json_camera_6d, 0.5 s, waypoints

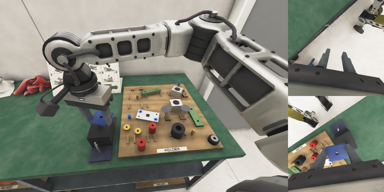R -142 72 348, 2 75 66, -98 -12 17, 58. L -495 211 181, 0 77 64, 69 47 -55, 36. Base. Head -20 40. Camera 1256, 0 -76 -65
{"right": {"position": [-0.142, 0.072, 0.348], "rotation": [-0.206, 0.647, -0.734, -0.978, -0.123, 0.166], "gripper": 0.058}, "left": {"position": [-0.495, 0.211, 0.181], "rotation": [0.725, -0.441, 0.529, 0.689, 0.469, -0.553], "gripper": 0.036}, "base": [0.000, 0.000, 0.000], "head": [-0.350, 0.701]}

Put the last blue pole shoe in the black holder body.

{"right": {"position": [-0.167, 0.114, 0.353], "rotation": [0.106, 0.642, -0.759, -0.994, 0.070, -0.079], "gripper": 0.047}, "left": {"position": [-0.495, 0.211, 0.181], "rotation": [0.725, -0.442, 0.528, 0.689, 0.469, -0.553], "gripper": 0.036}, "base": [0.000, 0.000, 0.000], "head": [-0.349, 0.701]}
